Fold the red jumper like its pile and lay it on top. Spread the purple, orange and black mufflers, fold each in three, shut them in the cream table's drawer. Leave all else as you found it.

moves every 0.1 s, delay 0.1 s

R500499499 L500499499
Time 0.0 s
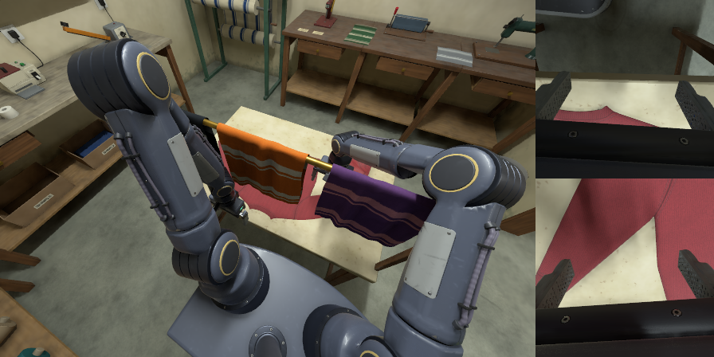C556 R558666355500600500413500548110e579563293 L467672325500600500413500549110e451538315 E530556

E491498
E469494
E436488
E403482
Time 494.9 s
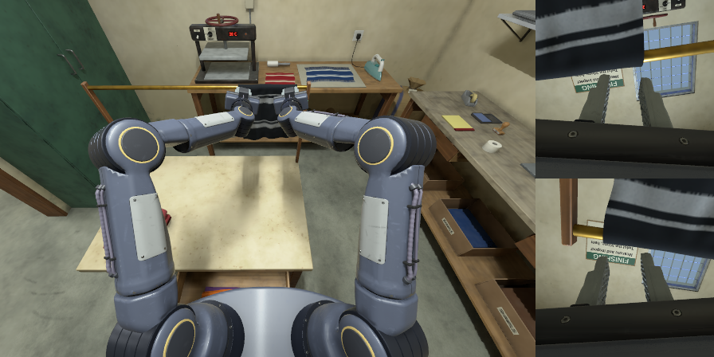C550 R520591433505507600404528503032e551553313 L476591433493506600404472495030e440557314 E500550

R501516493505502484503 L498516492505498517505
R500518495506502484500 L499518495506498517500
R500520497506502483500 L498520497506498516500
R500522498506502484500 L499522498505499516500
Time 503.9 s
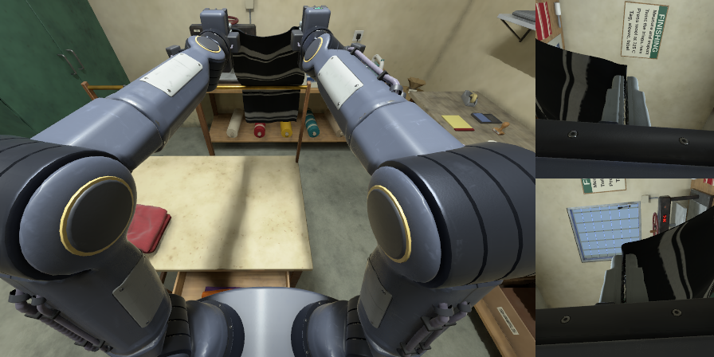C550 R521531405491500600500600500002e533532268 L474533405506501600500400501002e465531268 E500550

R501475492 L500471490501500500500e553513495
R500470490 L499468489
R499464487 L498463487
R499461485 L498461485500499500500
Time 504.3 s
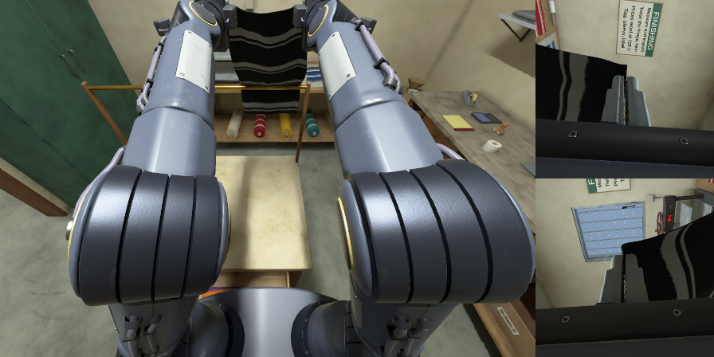C550 R521519402491500600500600500002e525533266 L474519401506500600500400500002e483536267 E500550

R499462484 L498462484
R501462483e489504499 L499462483e508504503
R500463481 L499462481e505503502
R499464479 L499464479e501501500
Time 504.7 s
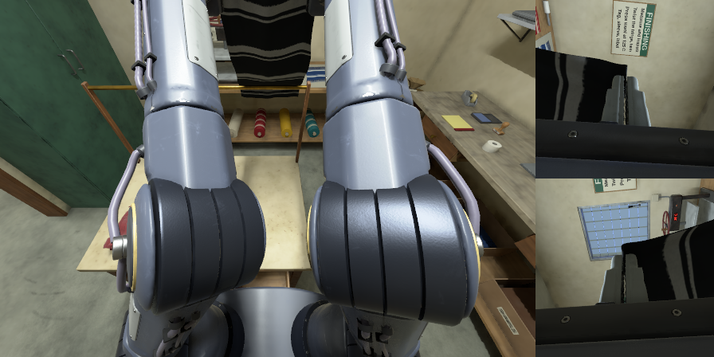C550 R521503395492500600500600500002e521535265 L474503394506500600500400500002e487538267 E500550

R500465477 L499465477
R501472480 L499472481
R501481486 L500481486
R500491494 L500491493
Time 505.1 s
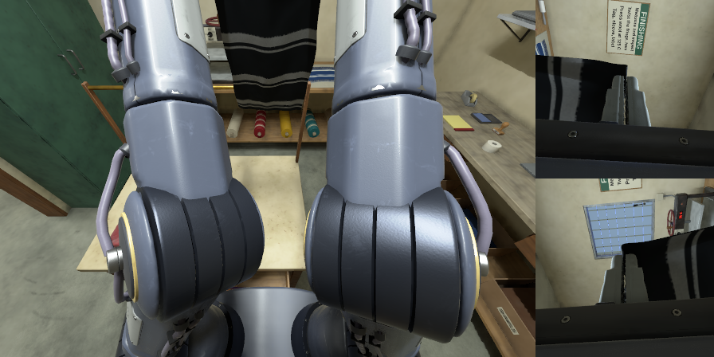C550 R522492388492500600500600500002e521535264 L474492387506500600500400500002e486537267 E500550

R500496497
hold
R500499498
hold
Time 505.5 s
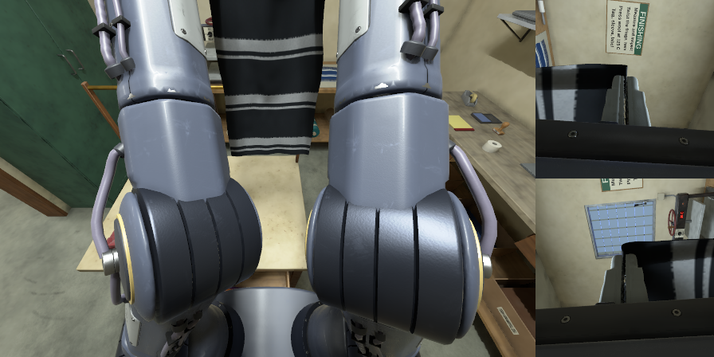C550 R522490387492500600500600500002e521534264 L474491386506500600500400500002e485537266 E500550

hold
hold
hold
hold
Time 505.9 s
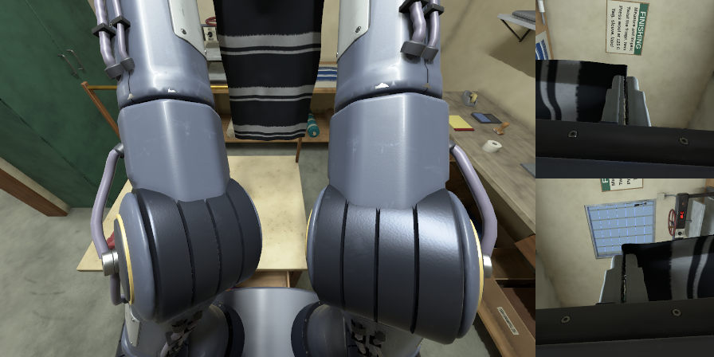C550 R522490387492500600500600500002e521534264 L474491386506500600500400500002e485537266 E500550

hold
hold
hold
hold
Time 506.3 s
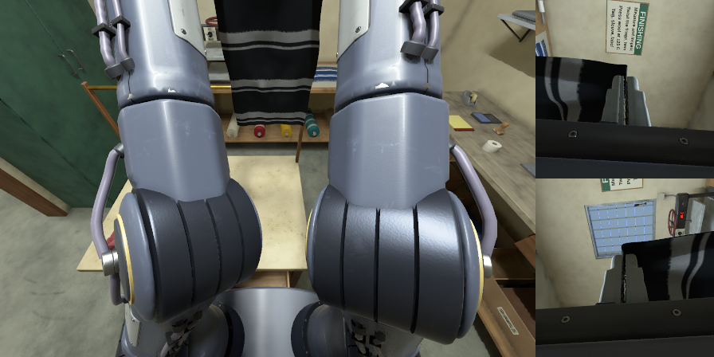C550 R522490387492500600500600500002e521534264 L474491386506500600500400500002e485537266 E500550

hold
hold
hold
hold
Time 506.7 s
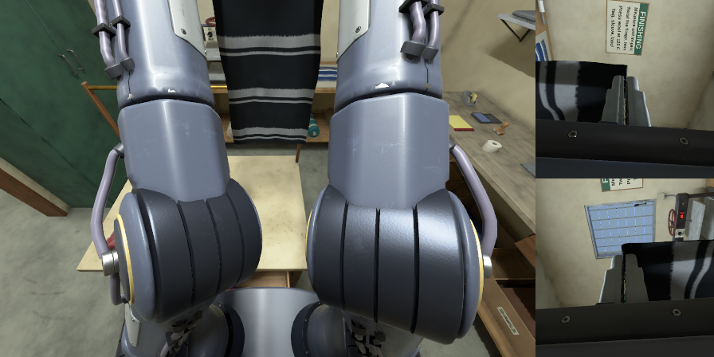C550 R522490387492500600500600500002e521534264 L474491386506500600500400500002e485537266 E500550

hold
hold
hold
hold
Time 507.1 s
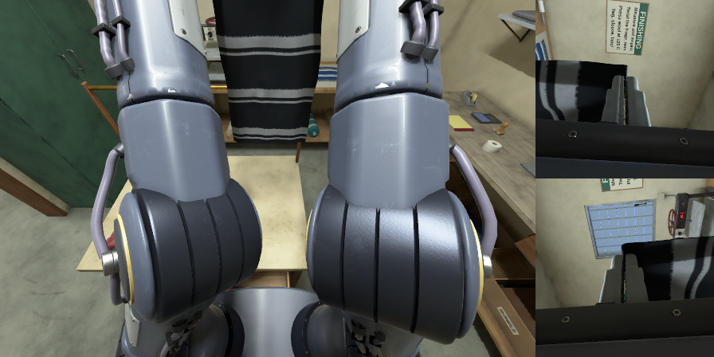C550 R522490387492500600500600500002e521534264 L474491386506500600500400500002e485537266 E500550

hold
hold
hold
B497503500
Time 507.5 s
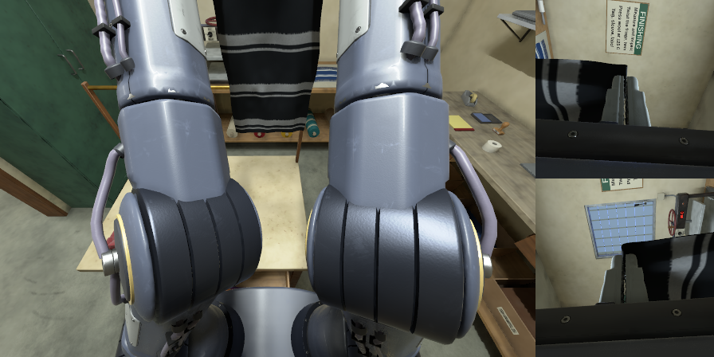C550 R522490387492500600500600500002e521534264 L474491386506500600500400500002e485537266 E500550

B489511500
B479521500
B470530500
B462537500
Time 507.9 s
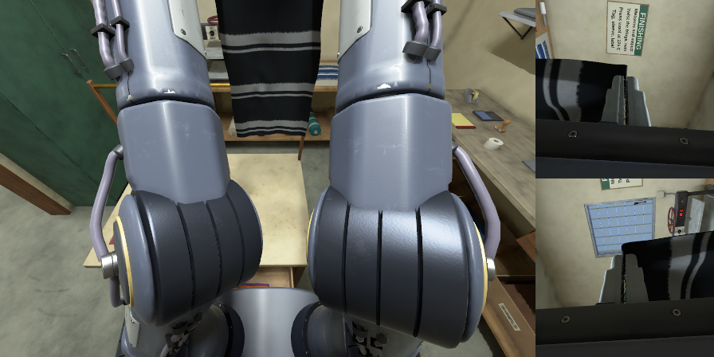C550 R521491386491500600500600500002e520534262 L474491386506500600500400500002e484537265 E500550

B459541501
B457542501
B460539500
B464536500
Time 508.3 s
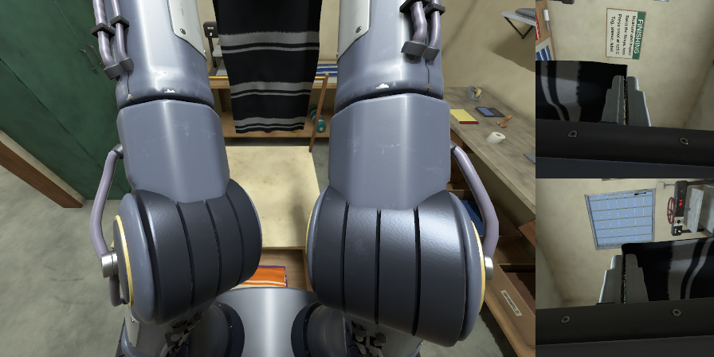C550 R522491387492500600500600500002e521534264 L474491386506500600500400500002e485537266 E500550

B473527500
L503500502 B482518500
hold
hold
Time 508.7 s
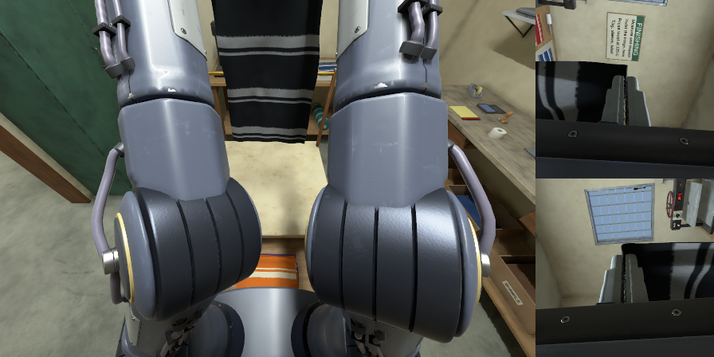C550 R522490387492500600501600500002e522534265 L474490386506500600500400500002e486537267 E500550

hold
hold
hold
hold
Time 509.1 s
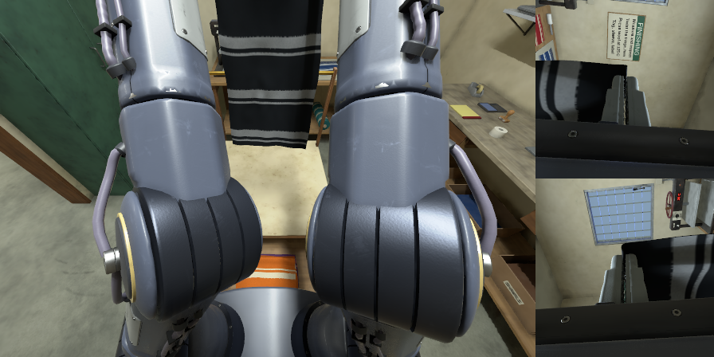C550 R522490387492500600500600500002e521534264 L474491386506500600500400500002e485537266 E500550

hold
hold
hold
hold
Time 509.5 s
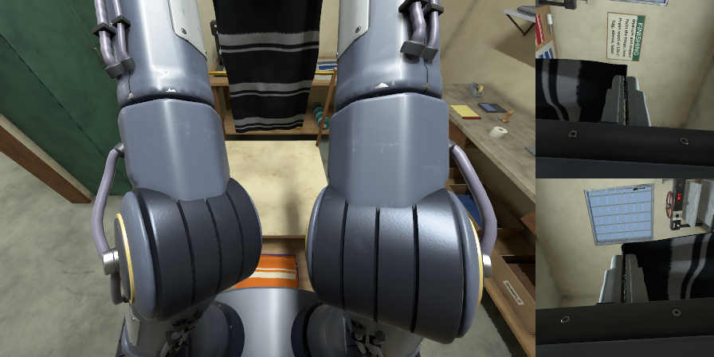C550 R522491387492500600500600500002e521534264 L474491386506500600500400500002e485537266 E500550

hold
hold
hold
hold
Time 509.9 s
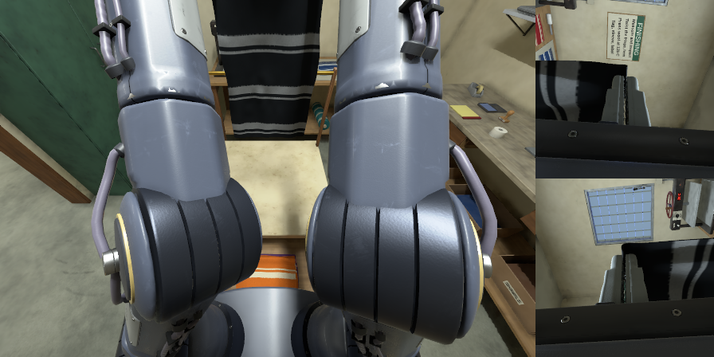C550 R522490387492500600500600500002e521534264 L474491386506500600500400500002e485537266 E500550

hold
hold
hold
hold
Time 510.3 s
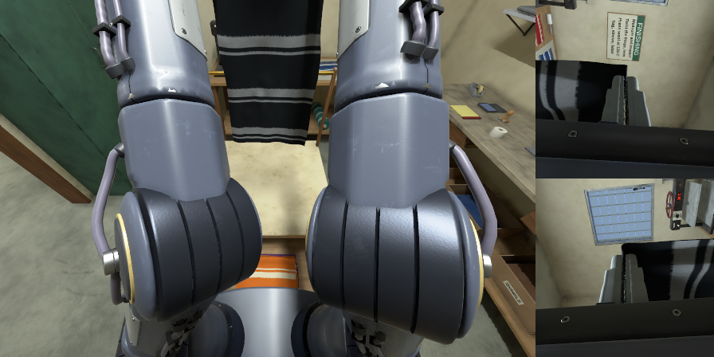C550 R522490387492500600500600500002e521534264 L474491386506500600500400500002e485537266 E500550

hold
hold
hold
hold
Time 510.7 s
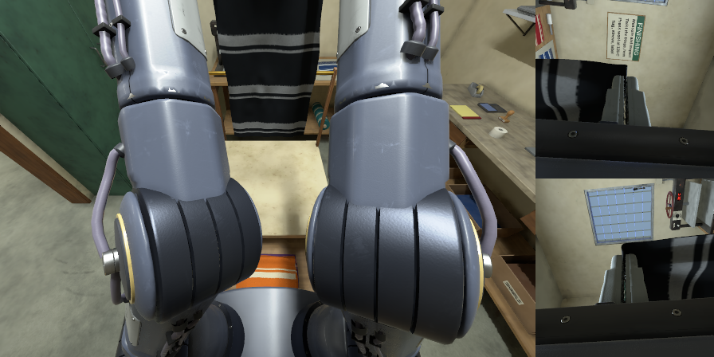C550 R522490387492500600500600500002e521534264 L474491386506500600500400500002e485537266 E500550

hold
hold
hold
hold
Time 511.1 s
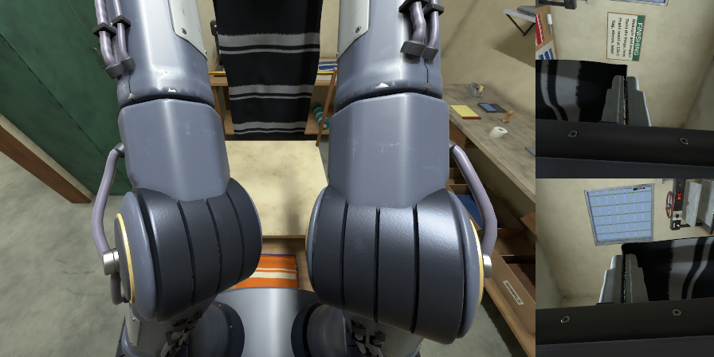C550 R522490387492500600500600500002e521534264 L474491386506500600500400500002e485537266 E500550

hold
hold
hold
hold
